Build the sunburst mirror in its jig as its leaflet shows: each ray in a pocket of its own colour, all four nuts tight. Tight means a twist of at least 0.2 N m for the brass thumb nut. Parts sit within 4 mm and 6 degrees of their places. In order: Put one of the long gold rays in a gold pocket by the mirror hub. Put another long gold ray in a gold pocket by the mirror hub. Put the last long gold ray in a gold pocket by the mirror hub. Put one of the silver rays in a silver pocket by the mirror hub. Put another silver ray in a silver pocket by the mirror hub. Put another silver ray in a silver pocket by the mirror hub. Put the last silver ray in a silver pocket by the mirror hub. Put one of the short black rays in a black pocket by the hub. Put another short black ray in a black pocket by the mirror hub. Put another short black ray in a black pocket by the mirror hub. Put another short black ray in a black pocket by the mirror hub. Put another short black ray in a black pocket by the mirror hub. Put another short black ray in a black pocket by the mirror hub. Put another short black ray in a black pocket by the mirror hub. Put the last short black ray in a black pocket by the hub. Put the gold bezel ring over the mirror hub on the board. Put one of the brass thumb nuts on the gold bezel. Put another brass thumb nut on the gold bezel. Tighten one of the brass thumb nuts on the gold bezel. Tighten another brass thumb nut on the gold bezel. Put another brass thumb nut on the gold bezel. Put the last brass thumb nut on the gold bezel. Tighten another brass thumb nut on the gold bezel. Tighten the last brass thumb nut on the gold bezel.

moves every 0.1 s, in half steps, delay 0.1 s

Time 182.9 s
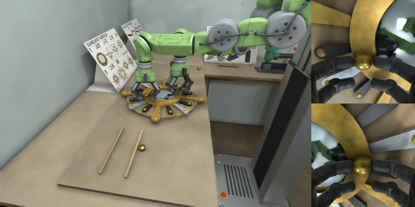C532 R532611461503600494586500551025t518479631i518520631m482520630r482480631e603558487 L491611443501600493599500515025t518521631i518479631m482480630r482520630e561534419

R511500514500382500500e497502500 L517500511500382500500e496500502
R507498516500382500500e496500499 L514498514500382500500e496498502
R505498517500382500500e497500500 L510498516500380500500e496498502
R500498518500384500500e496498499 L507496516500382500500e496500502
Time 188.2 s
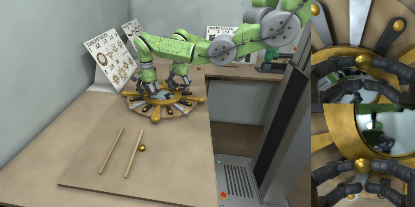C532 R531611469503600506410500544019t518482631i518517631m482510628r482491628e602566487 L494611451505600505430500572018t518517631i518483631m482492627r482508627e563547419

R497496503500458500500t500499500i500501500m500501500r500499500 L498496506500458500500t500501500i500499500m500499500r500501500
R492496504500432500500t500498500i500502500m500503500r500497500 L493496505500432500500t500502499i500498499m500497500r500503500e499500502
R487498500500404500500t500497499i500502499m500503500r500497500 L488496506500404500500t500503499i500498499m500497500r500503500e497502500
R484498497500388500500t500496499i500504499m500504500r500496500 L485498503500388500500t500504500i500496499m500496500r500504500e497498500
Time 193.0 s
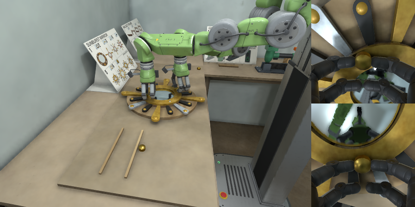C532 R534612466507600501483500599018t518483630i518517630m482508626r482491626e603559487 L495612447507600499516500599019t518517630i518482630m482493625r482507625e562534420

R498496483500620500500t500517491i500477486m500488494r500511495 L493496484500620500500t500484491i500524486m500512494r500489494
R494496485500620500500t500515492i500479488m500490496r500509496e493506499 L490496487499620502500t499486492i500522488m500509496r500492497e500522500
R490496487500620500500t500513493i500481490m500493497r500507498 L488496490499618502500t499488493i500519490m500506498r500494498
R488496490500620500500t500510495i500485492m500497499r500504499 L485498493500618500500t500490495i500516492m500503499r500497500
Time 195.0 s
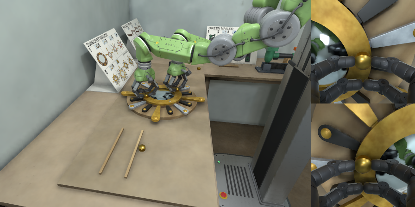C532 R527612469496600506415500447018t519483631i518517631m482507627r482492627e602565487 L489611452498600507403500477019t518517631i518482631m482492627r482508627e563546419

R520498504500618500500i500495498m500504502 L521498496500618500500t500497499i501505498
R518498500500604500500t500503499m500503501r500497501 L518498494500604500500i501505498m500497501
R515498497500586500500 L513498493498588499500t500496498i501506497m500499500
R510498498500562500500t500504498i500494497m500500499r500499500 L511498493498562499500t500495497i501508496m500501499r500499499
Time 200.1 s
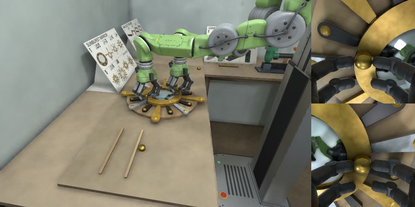C532 R531611461503600494588500548022t518481631i518519631m482519631r482481631e603560487 L493611444504600494583500556023t518519631i518481631m482481630r482519631e562537419

R494498498500552500500t501502498i500495498m500496498r500504498 L495498496500552500500t500501500i500501500m500502500r500499500
R491498498500580500500t501509495i500486492m500488493r500512493 L490498497500580500500t500495497i500510495m500508496r500492496
R486498499500600500500t500515491i500478485m500481487r500519487 L487498497500600500500t500488493i500519489m500516490r500484490
R484498500502610501500t500517490i500477484m500482488r500518488 L484498500502610501500t500484490i500525484m500521486r500479486
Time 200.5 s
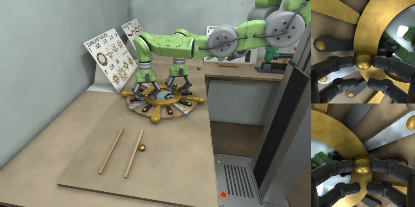C532 R530612460501600493600499505018t519482630i518516630m482509626r482491626e602561487 L491611443501600493599500514019t518518631i518482631m482488628r482512628e562539419

R486496504500612503500t500517491i500476485m500488494r500512494 L485496503502612501500i500523485m500513491r500486491
R488496508500612503500t500515492i500478487m500490495r500510495 L488496508500612500500t500484491i500523486m500511494r500488494
R488496511500610500500t499513493i500480489m500493497r500507497 L490494510499612502500t500486492i500521488m500509496r500490496
R491496514500610500500t499510495i500484492m500496499r500503499e491514498 L490496512500614500500t500488494i500519491m500507498r500493498e500502500
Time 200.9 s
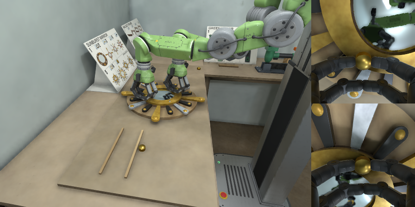C532 R526612462495600495573500431017t519483631i518517631m482506625r482494625e602562487 L487611444496600494579500438018t518517631i518483631m482493625r482506626e562541419

R495496516500612500500t500507496i500488494m500500501r500500501 L493496515500612500500t500491495i500515493m500503499r500497499
R497496516500612500500t501506497i500490496m500502501r500498502 L497496516500612500500t500493496i500512495m500501500r500501500
R499496517500610500500t501504497i500492496m500504501r500496502 L500496516500612500500t500495497i500509496m500498501r500502501
R505498517500610500500t500504498i500493497m500504502r500496502 L505496517500612500500t500496498i500508497m500496502r500504502
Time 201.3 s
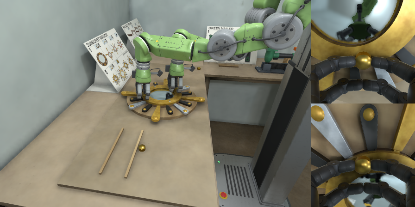C532 R525611465493600500501500400018t519483631i518517631m482508627r482493627e602565487 L486611447493600499509500400018t518517631i518483631m482493627r482507627e562542419

R507498516500612500500t500503498i500494497m500504502r500496502 L507498516500612500500t500496498i500506497m500496502r500504502
R510498516500612500500t500502499i501495498m500503502r500496502 L510498516500612500500t500497499i500505498m500496502r500504502
R513498513500612500500m500503501 L514498514500612500500t500497498m500497501r500503501
R517498511500610500500t500504498i501493497m500501500r500499500 L515498510500612500500
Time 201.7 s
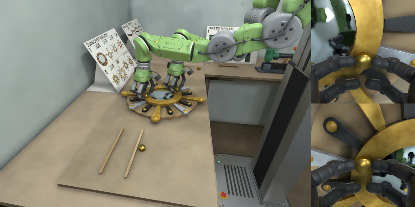C532 R526611468495600505429499430019t519482631i518518632m482512629r482488629e602565487 L487611451495600504434500425020t518518632i518482632m482489629r482511629e562544419

R518498510500610500500t500505498i501491496m500498499r500503499 L516498508500614500500t500495498i500507497m500501500r500499500
R516498505500600500500t500507497i501488494m500495497r500505497 L518498507500612500500t500494497i500509495m500503498r500496498
R515498504498586499500i501487493m500494497r500506497 L519498505500610500500t500492496i500512494m500506497r500494497
R512498502498562499500i501488494m500496498r500503498 L517496501500600500500
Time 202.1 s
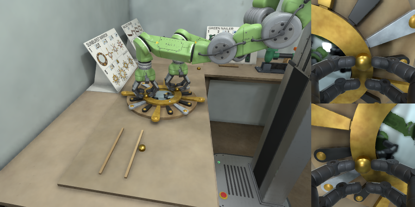C532 R529611469499600507400499498019t519483631i518518632m482509628r482491628e602566487 L490612452500600507400500496018t518517631i518483631m482489628r482510628e562545419

R510498503500538500500i501489494m500499500r500501500 L517496498500586500500t500494497i500510496m500501500r500499500
R507498503500518500500t499506497i501490495m500501501r500499501 L511496499500562500500i500509496m500498501r500502501
Rt499505497i501491496m500502501r500498501 L510496500500540500500t500495497i500507497m500497501r500503501
Rt500503498i501493497m500504502r500496502 L507496503499520502500i500506497m500497501r500503501
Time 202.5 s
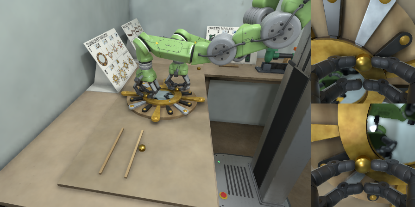C532 R530611469501600507403500522019t518483632i518518631m482508627r482492627e602566487 L492611451503600506413500549018t519517631i518483631m482491628r482508628e562546419

Ri501494497m500504502 Lt500496498m500497501r500503501
Ri501494497r500497501 L506498505m500498501r500502501
Rt500504498i501493497m500501500r500499500 Lm500500501r500500501
Rt500505497i501492496m500499499r500501499 L504498501t500495497i500508496m500502499r500498499
Ri501492496 Lm500502499
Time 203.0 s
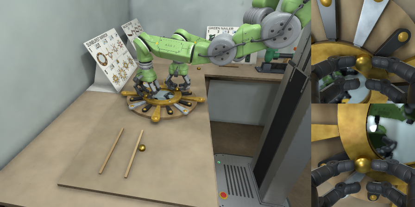C532 R530611469502600507402500522019t519482632i518518631m482512629r482488629e602566487 L492611451503600506416500554019t519518631i518483631m482488629r482511629e563546419

Ri501492496
Rt500505498i501492496 L505496504
Ri501492496 L504498501500500500500
Ri501492496
Ri502492496
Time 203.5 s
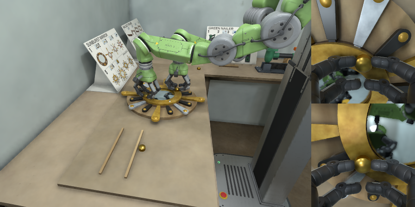C532 R530611470502600507402500522019t519482631i518518631m482511628r482489628e602566487 L492612451504600506416500554018t519517631i518483631m482490628r482509628e563546419

Ri502492496
Rt500504498i502492497 Li500507497
R502498501500498500500t500502499i501496498 L505496504500496500500t500498499i500503499
R502498501500494500500t500499500i500499500 L505496507500490500500t500501500i500500501
R500498503499478502500i500501500m500501500r500499500 L504496508500476500500i500499500m500499500r500501500
R497496503499456502500t500499500i500502500m500502500r500498500 L501496508500456500500t500501499i500498499m500498500r500502500
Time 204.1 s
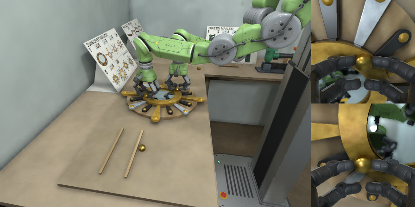C532 R530611470501600507402500519021t519481632i518518631m482511628r482489628e602566487 L492611451503600506414500551021t519519631i518482632m482490628r482509628e563546419

R493496502500432500500t500498500i500502500m500503500r500497500 L495496506500430500500t500502499i500498499m500497500r500503500
R488496498500410500500t500496499i500503499m500504500r500496500 L489496504500406500500t500503499i500497499m500496500r500504500
R487498494500398500500t500497499 L484498500500394500500t500503500m500496500r500504500
R488498490500396500500t500499500 L485498496500392500500t500501500i500499500m500495501r500505501
